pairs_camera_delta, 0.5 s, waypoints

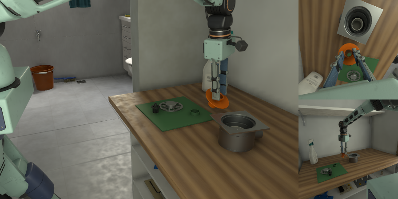R 235 -28 898, 11 90 43, -64 39 -66, 34. Camera 449, -1 -93 -37

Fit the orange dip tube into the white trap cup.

position x=+6 y=-15 z=-33 rotation rx=-8.2 ry=-11.5 rz=-20.0 grip=-8
